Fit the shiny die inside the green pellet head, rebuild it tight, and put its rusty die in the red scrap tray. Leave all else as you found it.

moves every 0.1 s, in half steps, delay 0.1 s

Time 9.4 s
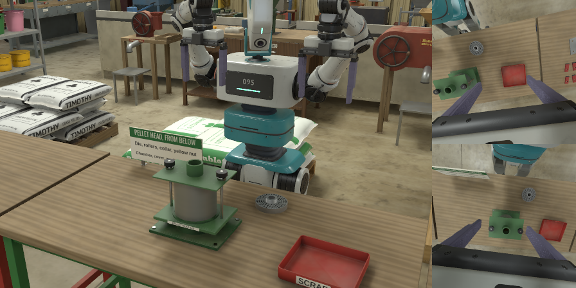C522 R490599638500600500587500451128e471556706 L578597581501600500587499450128e614563638

R502500499
L504500501
hold
hold
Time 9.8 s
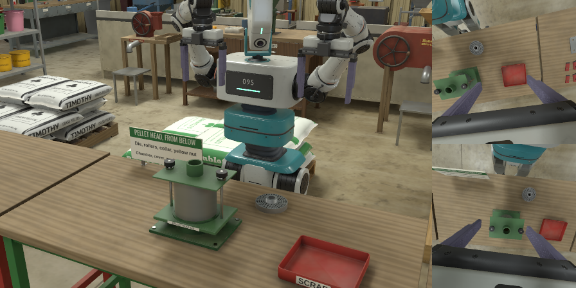C522 R490599638500600500587500450128e471556707 L578597581501600500587499450128e614563638

hold
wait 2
L502500501
L508500500
L518498501498498499500
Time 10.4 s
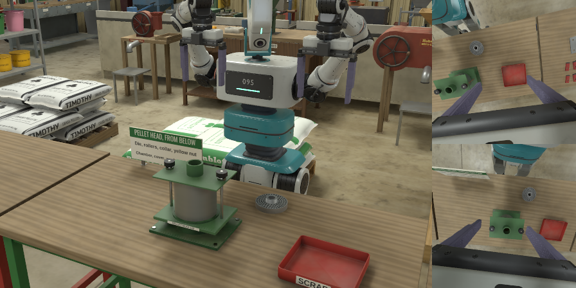C522 R490599638500600500587500450128e471556707 L578597581501600500587499450128e614563638

L530496504498496499500
L540496507498494499500
L550498508499494498500e532496519
L561500511499492498500e539496525
